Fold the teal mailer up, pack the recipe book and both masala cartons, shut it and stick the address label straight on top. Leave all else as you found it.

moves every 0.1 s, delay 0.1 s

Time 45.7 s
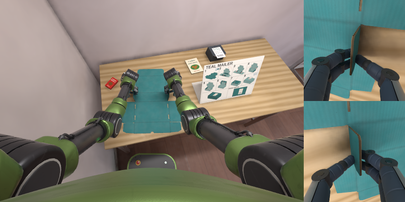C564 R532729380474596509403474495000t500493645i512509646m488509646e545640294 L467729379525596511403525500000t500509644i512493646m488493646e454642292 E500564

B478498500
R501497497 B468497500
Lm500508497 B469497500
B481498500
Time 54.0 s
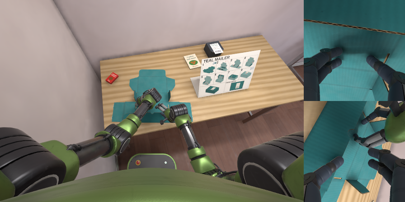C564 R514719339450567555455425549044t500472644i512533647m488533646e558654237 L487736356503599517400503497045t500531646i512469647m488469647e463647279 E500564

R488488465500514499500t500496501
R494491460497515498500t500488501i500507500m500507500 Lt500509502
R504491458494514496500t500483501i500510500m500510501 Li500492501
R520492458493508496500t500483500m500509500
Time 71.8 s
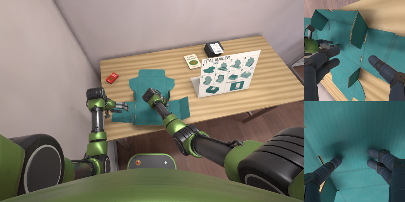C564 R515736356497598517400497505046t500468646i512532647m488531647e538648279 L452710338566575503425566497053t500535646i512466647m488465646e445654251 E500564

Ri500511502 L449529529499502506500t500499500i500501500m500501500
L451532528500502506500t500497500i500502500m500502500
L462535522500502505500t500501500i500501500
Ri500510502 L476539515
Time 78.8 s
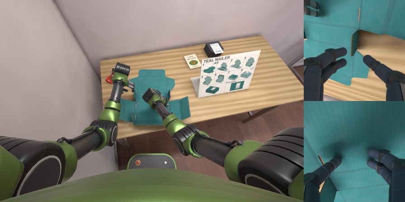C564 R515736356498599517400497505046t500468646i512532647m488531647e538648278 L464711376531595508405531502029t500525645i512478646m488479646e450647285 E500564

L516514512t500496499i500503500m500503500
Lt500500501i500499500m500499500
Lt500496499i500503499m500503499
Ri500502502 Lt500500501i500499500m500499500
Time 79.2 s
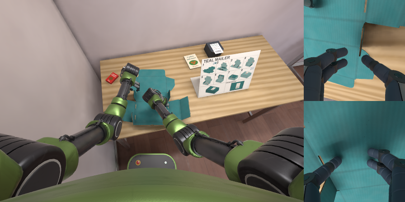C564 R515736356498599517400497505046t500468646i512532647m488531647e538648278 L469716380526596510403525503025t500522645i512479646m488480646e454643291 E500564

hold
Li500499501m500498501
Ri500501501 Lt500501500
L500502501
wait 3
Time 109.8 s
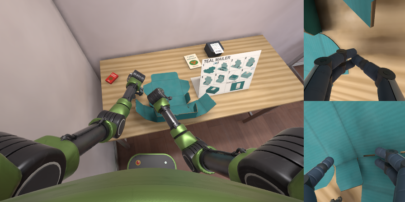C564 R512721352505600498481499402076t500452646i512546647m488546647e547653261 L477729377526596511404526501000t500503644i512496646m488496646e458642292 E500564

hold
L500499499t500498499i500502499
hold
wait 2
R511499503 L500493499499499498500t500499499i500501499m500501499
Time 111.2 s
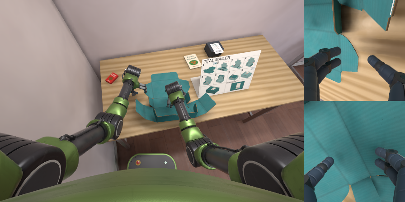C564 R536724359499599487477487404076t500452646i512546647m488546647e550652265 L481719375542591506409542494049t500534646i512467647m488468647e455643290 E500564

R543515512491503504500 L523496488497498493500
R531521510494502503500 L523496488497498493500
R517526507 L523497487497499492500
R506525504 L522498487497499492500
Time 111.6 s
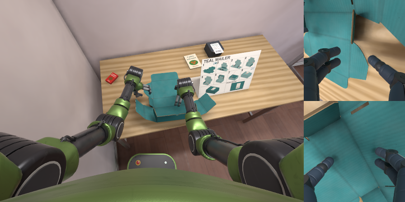C564 R548729363493597477474476406076t500452646i512546647m488546647e553650274 L489718371548587503413549490050t500534646i512467647m488467647e456644289 E500564

R502520501 L521500487497498493500
R500511500 L518506487497498495500
L514512487498499496500
L509515489
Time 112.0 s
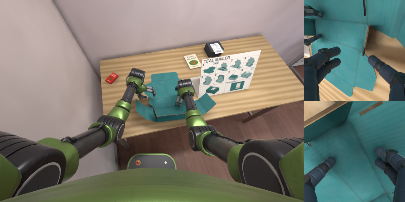C564 R550734365494598479474478406072t500456645i512546647m488546647e553649279 L497719367555584502417554487050t500534646i512467647m488467647e457644288 E500564

Rt500496500 L506514492
Rt500495500 L511504496500500498500
Rt500494501 L518494498501500496500
Rt500493501 L526488499502500494500
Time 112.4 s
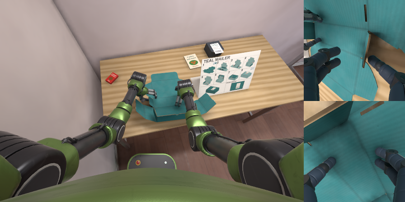C564 R550734366494598480474479406071t500457645i512546647m488546647e553649279 L500722365557582501419556487050t500534646i512467647m488467647e457645287 E500564

Rt500492501 L532489499503500493500
Rt500491501 L534495500504499492500
Rt500491501 L535502502505499492500
Rt500490501 L533509502505499493500
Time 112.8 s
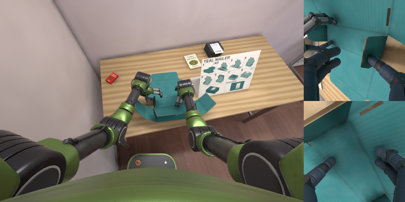C564 R550734366494598480474479406072t500456645i512546647m488546647e553649279 L510719365563577504423563489050t500534646i512467647m488467647e459645286 E500564

L529515503505500493500
Rt500489500 L524519502504500494500
Rt500488500 L518521501504500495500
L513521500503500497500
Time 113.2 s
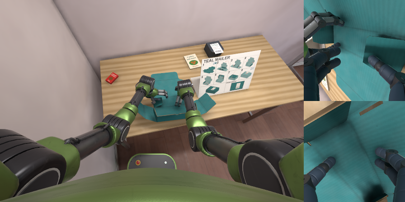C564 R550734366494598480474479406072t500456646i512546647m488546647e553649279 L520724366569572508428569492050t500534646i512467647m488467647e462644288 E500564

Rt500487500 L510519500
Rt500487499 L506514501
Rt500486499 L503509500
hold
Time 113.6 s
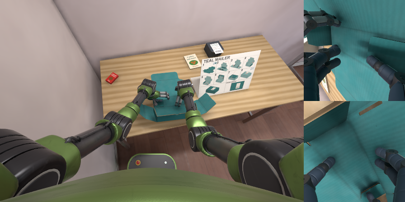C564 R550734366494598480474479406073t500455646i512546647m488546647e553649279 L523730366570571510430571493048t500532645i512467647m488467647e464642291 E500564

R499505498t500487499 L501502500
R500498499 L495490500499500501500t500506502
R499490499t500487499 L488477501497500502500t500507502
R498481496499499500500 L476469500496500504500t500506501
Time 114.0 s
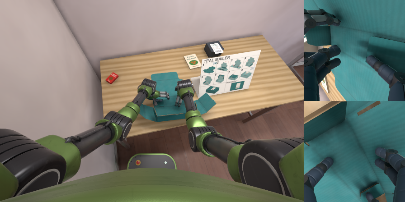C564 R550734365494598479474478406080t500449645i512546647m488546647e553649278 L522729366569571509429570493049t500533646i512467647m488467647e464641291 E500564

R494473490502499499500t500498500 L467468497495500507500
R490473481507499498500t500508501 L458478495494500508500
R486477473510499497500t500511501 L455489495494500511500t500496500i500505500m500505500
R485482470512498497500 L463504497498500517500t500488500i500510500
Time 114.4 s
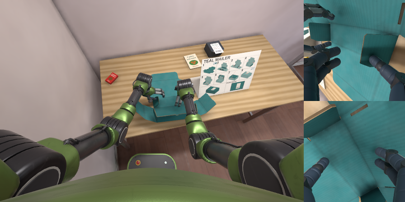C564 R547726361495598483474482405083t500446645i512546647m488546647e553651271 L511720365564577505424564489053t500537646i512467647m488467647e460645285 E500564

R484485471513498497500 L474516498504500525500t500488500i500505500m500505500
R487488474511498498500 L486523499508500531500t500494500i500506500m500506500
R489490478509499498500t500501500 L493523499509500532500t500496500i500504500m500506500
R493493486506499499500 L498515499507499523500t500496498i500504499m500503499
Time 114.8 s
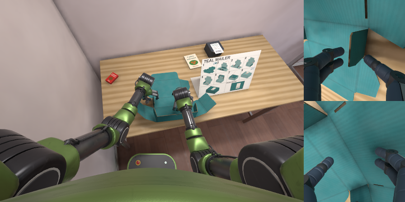C564 R543721353499600496476496403076t500452646i512546647m488546647e554654254 L502725365540591508409541490036t500526646i512474647m488473647e461644286 E500564

R496496492 L499508499505500513500t500491497i500506498m500505498
L499502499502500505500t500499500i500501500m500501500
hold
hold
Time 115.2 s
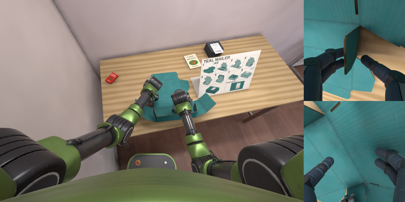C564 R541720350500600500477500403076t500453646i512546647m488546647e554654248 L501729365525596513404526492026t500521645i512478646m488477646e465643286 E500564

hold
L502499501
L504499502500499500500t500495500i500504500m500504500
L504499502t500494500i500505500m500505500
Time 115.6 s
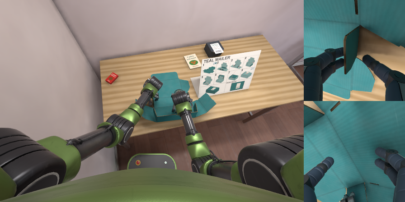C564 R541720350500600500477500403076t500453646i512546647m488546647e555654248 L501728365525596513404526492030t500524646i512477647m488477647e466643287 E500564

Li500505500m500505500
L501500499t500494500i500505500m500505500
Lt500494500i500505500m500505500
Lt500494500i500505500m500505500
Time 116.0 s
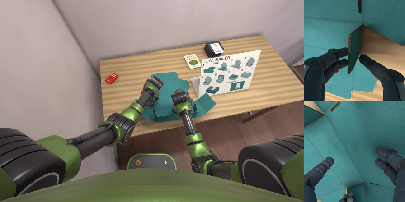C564 R541720350500600500477500403076t500453646i512546647m488546647e554654248 L502729366525596513404526491017t500517646i512483647m488482647e467642288 E500564

Lt500494500i500505500m500505500
Lt500494500i500505500m500505500
Lt500494500i500505500m500505500
Lt500494500i500505500m500505500
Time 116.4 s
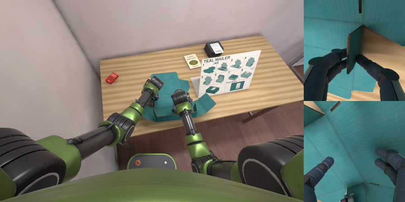C564 R541720350500600500477500403076t500453646i512546647m488546647e554654248 L502729366525596513404526491004t500510646i512488647m488488647e467642288 E500564

R499500500t500504500i500496500m500496500 L499499500t500498500i500506500m500506500
R495500501t500510500i500495500m500495500 L495499501t500497499i500502499m500502499
R490500502500501500500t500505500m500495500 L490499503501501500500t500492496i500505497m500505497
R483499504500502500500t500505500i500495500m500495500 L483500506500502500500t500486492i500509495m500508495
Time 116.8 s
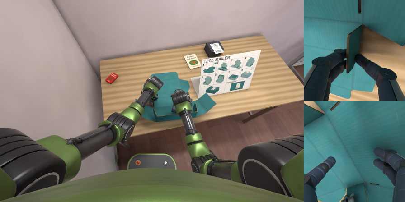C564 R541720350500600500477500403067t500458646i512542647m488542646e554654249 L501728366525596513404526491000t500508647i512491647m488491647e467642288 E500564

R477499505500503500500t500503500i500495500m500495500 L478500509500503500500t500483491i500512495m500511495
R474499506500503500500i500498500m500498500 L475500510500503500500t500485492
R473499506500503500500t500509499i500495500m500495500 L475499510500503500500
R473499506500503500500t500503500i500498500m500498500 L475499510500503500500i500511495
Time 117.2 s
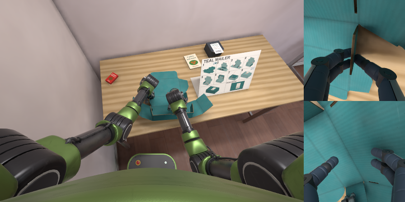C564 R533720352500600500474500404059t500462646i512538647m488538647e553654252 L495729369525596513404526494000t500506645i512491646m488491646e464642289 E500564

R473500506500503500500t500507499i500493499m500493499 L475499510500503500500
R473499506500503500500t500497500i500500499m500501500 L475499510501503500500
R473500506i500501500m500501500 L475499510501503500500
R473499506500503500500 L475499510
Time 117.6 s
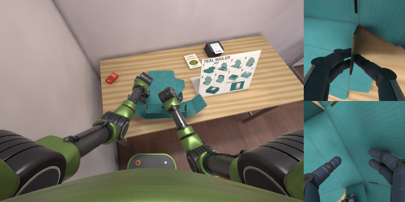C564 R526720354500600500471500404050t500467645i512534646m488534646e551654257 L487729373526596512404526497000t500506645i512491646m488491646e461642290 E500564

R474499506 L475499510500503500500
R477499506500503500500 L478499508
R482499504 L483499507500502500500
R488499502 L490499504
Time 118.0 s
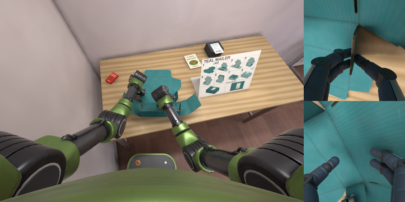C564 R516720357500600500467500405056t500463645i512536647m488536646e548653262 L479729376526596511404526500000t500506645i512491646m488491646e458642292 E500564

L495498501
hold
hold
L500499499
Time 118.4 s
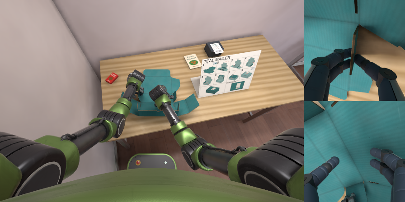C564 R514720357500600500467500406056t500463645i512536647m488536646e546652264 L477729377526596511404526501000t500506645i512491646m488491646e457641292 E500564

hold
R502505495500499500500 L500499499501501500500
R506513486500498500500 L501497497502502500500
R510519479500496500500 L501495494503502500500
R511520476500495500500 L502492491505502500500
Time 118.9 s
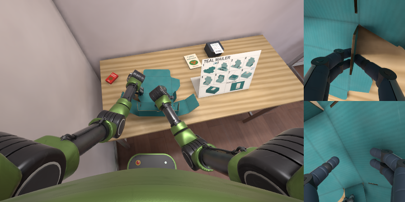C564 R515722356500600500468500405056t500463645i512536647m488536646e547653262 L477728377526596511404526502000t500506645i512491646m488491646e457642291 E500564

R512521477500495500500 L502490487506501500500
R512522479500495500500 L502489485508501500500
R511522482500495500500 L502490484508500500500
R510522485499495501500 L502491484508500500500
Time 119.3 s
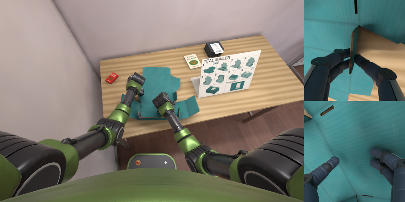C564 R518728350500600500473500404056t500463645i512536647m488536646e550654256 L477726375526595516404526505000t500506645i512491646m488491646e456646283 E500564

R508522489499496501500 L502493484508500500500
R506521492 L502494482508500500500
R504518495t500498500i500502500m500502500 L502495480508500500500
R502517496500499499500 L502495478509500500500t500486493i500513494m500510496
